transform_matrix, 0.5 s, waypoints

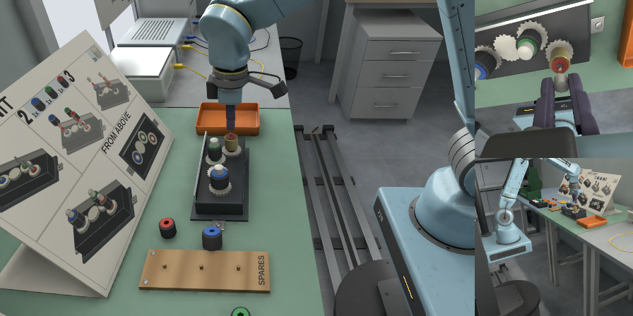R 535 -79 122, 1 1 -100, 0 -100 -1, 16. Camera 499 474 491, 3 -77 -64, -100 -3 -1
matrix: 1.000 0.000 0.014 0.535 0.000 -1.000 0.009 -0.079 0.014 -0.009 -1.000 0.122; gripper: 0.016

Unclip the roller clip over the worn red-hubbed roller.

matrix: 1.000 0.000 0.013 0.498 0.000 -1.000 0.009 -0.078 0.013 -0.009 -1.000 0.098; gripper: 0.000
